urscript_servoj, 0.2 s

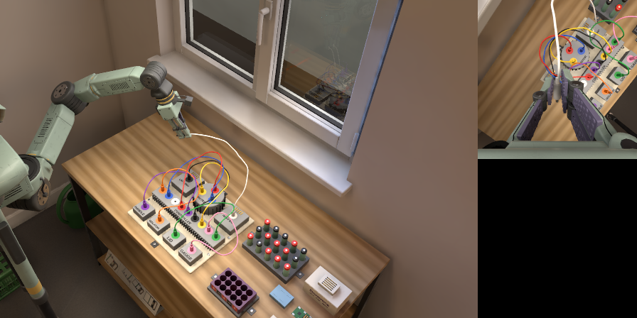R joints -38 106 63 93 75 94 -8, 744 -160 1082, 23 -28 -93, -81 -59 -2, 12. Torso joints 616. Base. Camera 0 -1098 2170, 52 47 -71, 70 -71 4
servoj([-0.6568, 1.8534, 1.1003, 1.6275, 1.3141, 1.6390, -0.1470])
rq_move(230)
set_torso([0.616])
set_base([0.000, 0.000, 0.0000])

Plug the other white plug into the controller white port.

servoj([-0.7598, 1.8477, 1.0243, 1.9480, 1.4016, 1.5415, -0.6325])
rq_move(235)
set_base([0.000, 0.000, 0.0001])
